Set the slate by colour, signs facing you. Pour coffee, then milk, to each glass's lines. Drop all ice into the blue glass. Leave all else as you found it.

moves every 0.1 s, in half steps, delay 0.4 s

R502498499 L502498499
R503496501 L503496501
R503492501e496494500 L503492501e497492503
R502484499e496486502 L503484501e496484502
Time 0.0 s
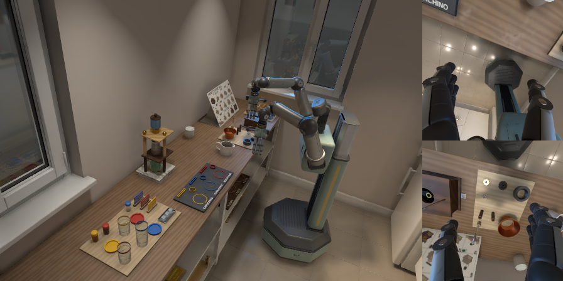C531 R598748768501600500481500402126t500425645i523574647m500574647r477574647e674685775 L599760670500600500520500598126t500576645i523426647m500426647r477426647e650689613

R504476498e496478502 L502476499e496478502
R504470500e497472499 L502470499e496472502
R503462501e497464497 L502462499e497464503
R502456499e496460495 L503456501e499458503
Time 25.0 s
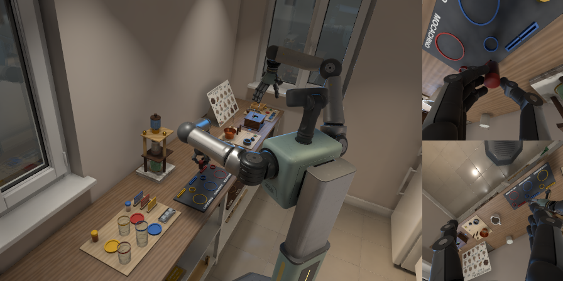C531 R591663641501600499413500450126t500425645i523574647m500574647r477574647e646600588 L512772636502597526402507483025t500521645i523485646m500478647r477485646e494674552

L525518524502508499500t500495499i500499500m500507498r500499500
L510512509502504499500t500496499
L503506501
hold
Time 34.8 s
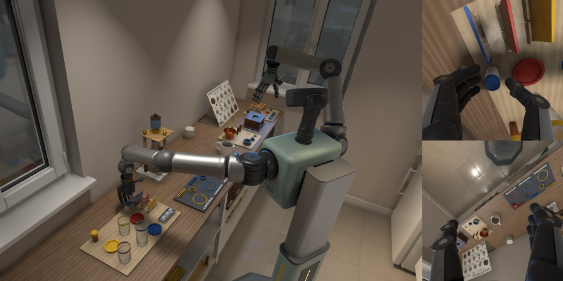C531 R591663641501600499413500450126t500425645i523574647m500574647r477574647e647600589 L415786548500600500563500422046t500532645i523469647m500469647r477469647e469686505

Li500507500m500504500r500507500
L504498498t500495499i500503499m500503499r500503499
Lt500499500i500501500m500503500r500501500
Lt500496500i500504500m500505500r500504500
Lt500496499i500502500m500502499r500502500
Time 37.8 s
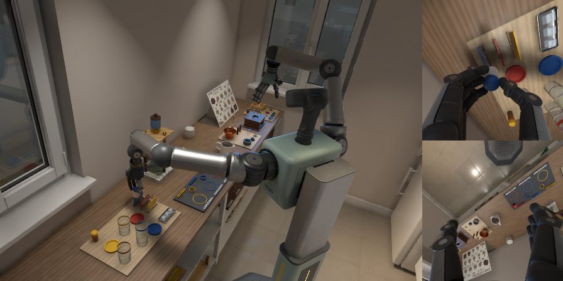C531 R591662640501600499413500450126t500425645i523574647m500574647r477574647e647600589 L430765559499600501556501417024t500519645i523485646m500477647r477485646e468672499

Re491502499 L600504571503514501500t500497499
L601504573503514501500m500508498
L601504573504514500500
L600508570503514501500t500496499
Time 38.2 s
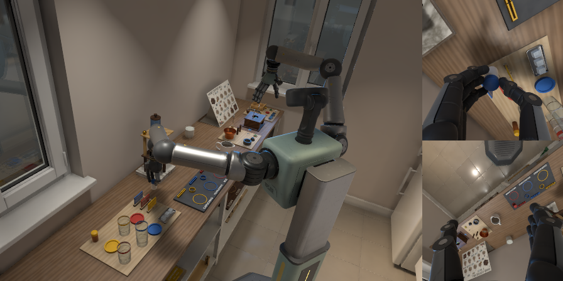C531 R591663641501600499413500450126t500425645i523574647m500574647r477574647e646601588 L451766575498600503546504412025t500519645i523485646m500477647r477485646e469672506

L593506568503514501500m500508498
L594510567503514501500t500495499
L593512568504514500500
L592514566504514500500e543512573
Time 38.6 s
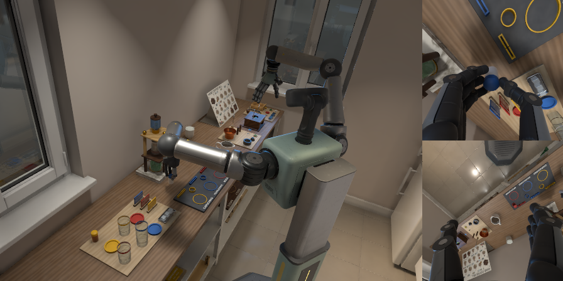C531 R591663641501600499413500450126t500425645i523574647m500574647r477574647e646600589 L470767589497600505538506408025t500520645i523484646m500478647r477484646e471672516

L593518568504514500500m500507498e551510577
L592522566503514501500t500496498e556514579
L578524554503512501500m500506498e552520563
L562526542502510499500t500497499e544524549
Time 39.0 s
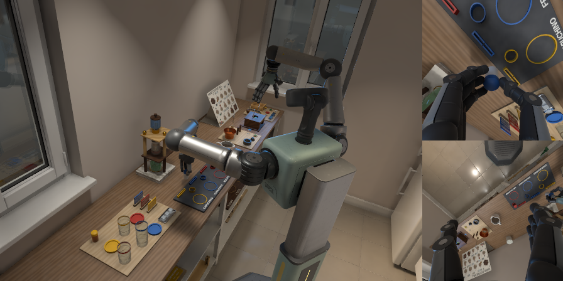C531 R591663641501600499413500450126t500425645i523574647m500574647r477574647e646600588 L492770606497600507527508404025t500520645i523484646m500478647r477484646e480675535

R500498496 L540524529502506499500t500496499m500508498e534518536
L521520513t500494499i500501500r500501500
L508510503t500494498m500509498
Lm500508498
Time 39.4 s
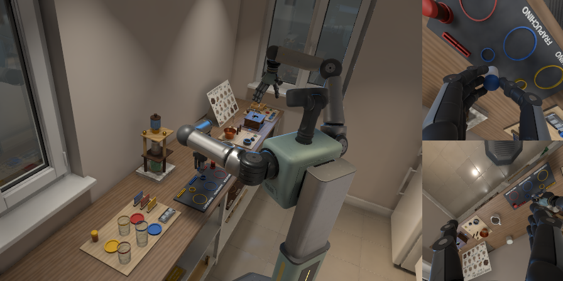C531 R592663641501600499413500450126t500425645i523574647m500574647r477574647e647600589 L510776620497600509518509402025t500520645i523484646m500478647r477484646e491678549

Lt500495498m500507498
Lt500496499i500499500r500499500
Lt500497499
Lm500506498
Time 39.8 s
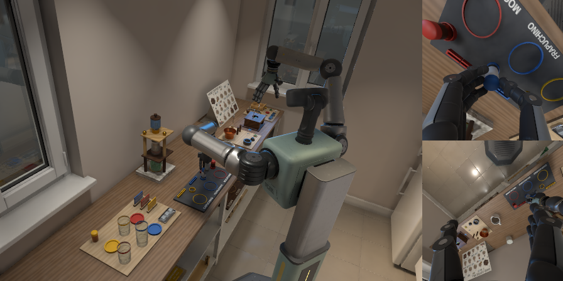C531 R591663641501600499413500450126t500425645i523574647m500574647r477574647e646600588 L514780623498600509516510402024t500520645i523485646m500478647r477485646e493680551

Lt500497499
L498498496t500496499m500508498
Lt500495499
Li500501500r500501500
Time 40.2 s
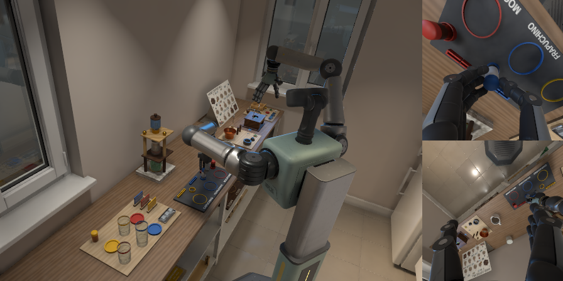C531 R591663641501600499413500450126t500425645i523574647m500574647r477574647e646600588 L514780623498600510516510402025t500520645i523484646m500478647r477485646e493680551

hold
Lm500507498
L499500498t500496499i500499500m500506498r500499500
L499502498t500497499
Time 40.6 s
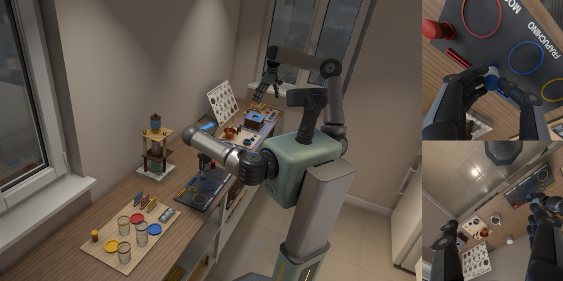C531 R591663641501600499413500450126t500425645i523574647m500574647r477574647e646600588 L514780622498600510516510402025t500520645i523484646m500478647r477484646e493680551

L498506501497502499500t500498499
L498508501
L498508501497500499500t500497498
L500508500t500494498m500507498
L501510497t500493498i500501500r500501500
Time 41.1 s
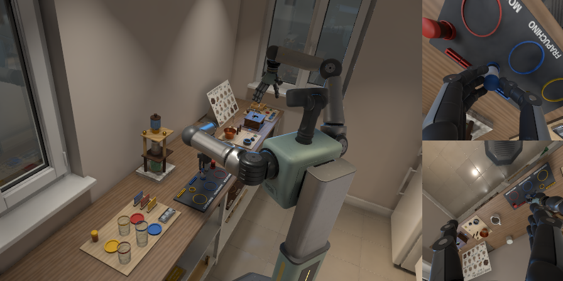C531 R591663641501600499413500450126t500425645i523574647m500574647r477574647e646600588 L514780623498600509516510402025t500520645i523484646m500478647r477484646e493680551

L501510497t500491498i500502500m500509498r500502500
L499508498t500491497r500503499
L502508499t500492497
L501508497t500495499m500508498r500501500
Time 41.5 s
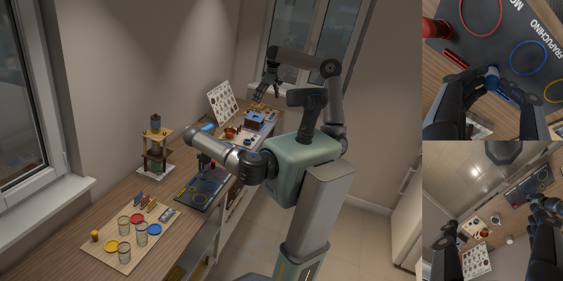C531 R591663641501600499413500450126t500425645i523574647m500574647r477574647e646600588 L513783623499600507516508402025t500520645i523484646m500478647r477484646e494682552

L501506497t500497499i500499500r500499501
L501498497t500498500m500507498r500498501
hold
L499498498i500499500
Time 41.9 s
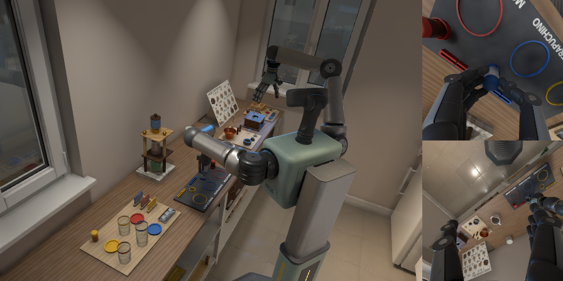C531 R591663641501600499413500450126t500425645i523574647m500574647r477574647e646600588 L513785623499600508516508402024t500518644i523485646m500477648r477486645e495683553

Lm500507498
hold
hold
L499500498t500498499m500504499
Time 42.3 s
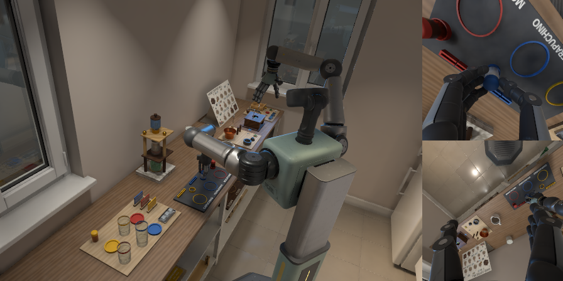C531 R591663641501600499413500450126t500425645i523574647m500574647r477574647e646600588 L513785623499600508516508402025t500520645i523484646m500477647r477485646e495683553

Lt500499500m500501500
Lt500501500m500499500
Li500499500r500499500
Lt500502500i500498500m500499500r500498500
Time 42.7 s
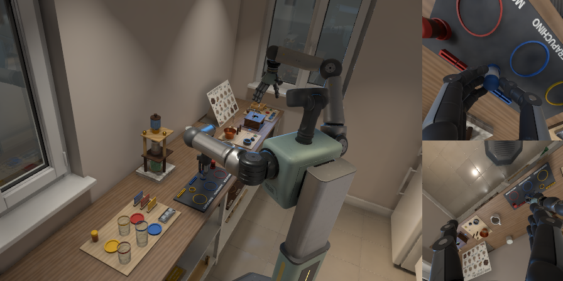C531 R591663641501600499413500450126t500425645i523574647m500574647r477574647e646600588 L513785623499600508516508402025t500520645i523484646m500477647r477485646e495683553

Lm500499500r500498500
L501498497t500505500i500495500m500496500r500495500
Lt500508499i500492500m500494499r500491500
Lt500509499i500490500m500493499r500489500
Lm500496499
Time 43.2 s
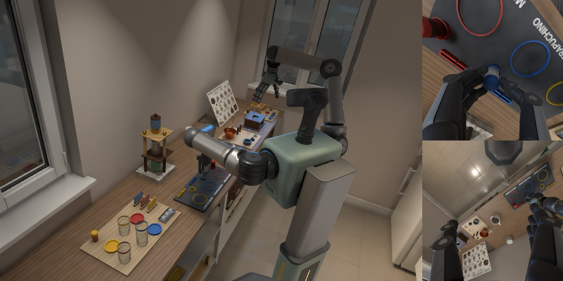C531 R591663641501600499413500450126t500425645i523574647m500574647r477574647e646600588 L513785623499600508516508402028t500521645i523483646m500476648r477483646e495683553

L501498497t500503500m500499499
Li500498501m500502500
L501496497
L501488497
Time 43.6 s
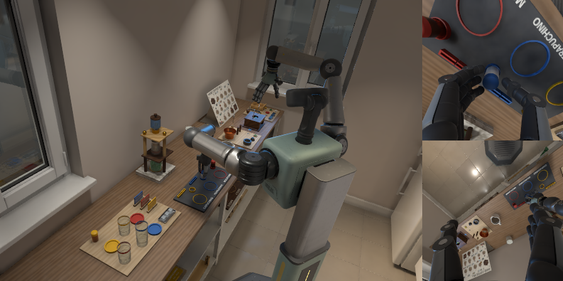C531 R591663641501600499413500450126t500425645i523574647m500574647r477574647e646600588 L513785623499600508516508402041t500529645i523474646m500470647r477474646e495683552

L498478494
L487466484
L472460468t500502500i500498500m500498500r500498500
L454462450499500503500
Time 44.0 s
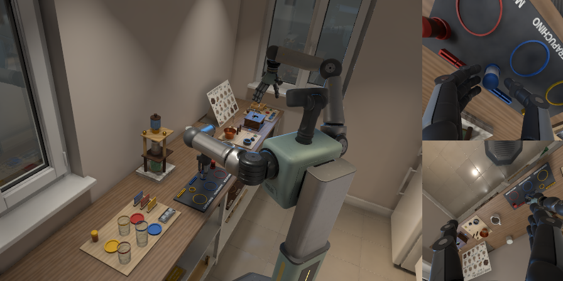C531 R591663641501600499413500450126t500425645i523574647m500574647r477574647e646600588 L513784623499600508516508402042t500530645i523471647m500471647r477471646e495683552

L436468433498500505500
L424476419497500503500e450478430
L417484413497500503500e449482423
L413486408498500505500e453486417
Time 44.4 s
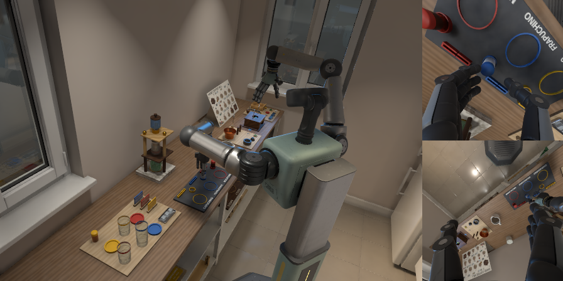C531 R591663641501600499413500450126t500425645i523574647m500574647r477574647e646600588 L507777617498600508515508402044t500531645i523470647m500470647r477470646e488679546

L415488407496500506500e457488416
L416488411e464488417
Re492504501 L420490414497500503500
L420490416498500505500
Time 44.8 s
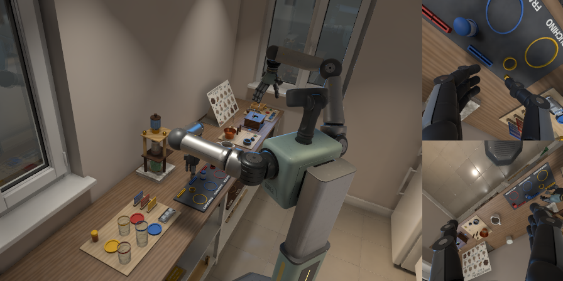C531 R591663641501600499413500450126t500425645i523574647m500574647r477574647e646600588 L489773599494600506515507401046t500532645i523469647m500469647r477470646e476674528

L420492414496498506500
L420490416496498506500e488490427
Re493502503 L417492413496500506500e492492428
L417492413498500505500e495496429
